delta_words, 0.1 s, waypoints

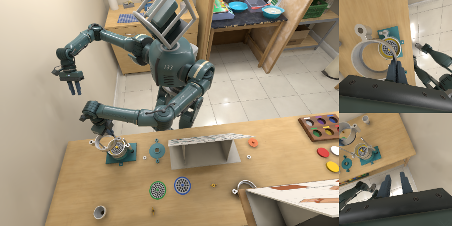R -571 664 610, -3 87 -49, -100 -1 4, 26. L -353 740 390, 1 100 0, 33 -1 94, 3. Base. Camera 983, -5 83 56, 100 6 0

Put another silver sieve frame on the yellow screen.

R right 0 tipaway 0 L right 8 down 12 away 21 ccw 1 close 3 B501500500
